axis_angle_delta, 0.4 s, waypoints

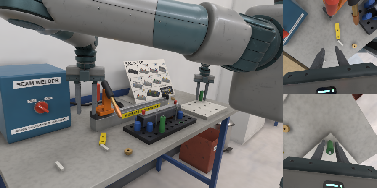R 540 -536 42, 0 0 -100, -77 -64 0, 39. L 536 358 157, 0 0 -100, -62 -79 0, 42. Base. Camera -98 726 444, 67 -69 -28, -71 -71 6

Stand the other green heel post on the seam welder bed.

right position: -0.1 0.0 0.0; rotation: 0.83 -0.53 -0.19 0.1; gripper: 0.0
left position: 0.0 0.0 0.0
base: 0.0 0.0 0.0
